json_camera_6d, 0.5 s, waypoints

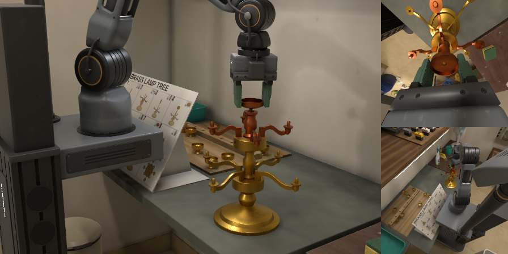R 138 -60 1058, 0 96 29, 100 -1 6, 52. Base. Camera 533, 1 -96 -28
{"arm": {"position": [0.138, -0.060, 1.058], "rotation": [-0.063, -0.286, 0.956, 0.998, -0.013, 0.062], "gripper": 0.052}, "base": [0.000, 0.000, 0.000]}

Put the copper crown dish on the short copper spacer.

{"arm": {"position": [0.138, -0.049, 1.061], "rotation": [-0.063, -0.286, 0.956, 0.998, -0.013, 0.062], "gripper": 0.066}, "base": [0.000, 0.000, 0.000]}
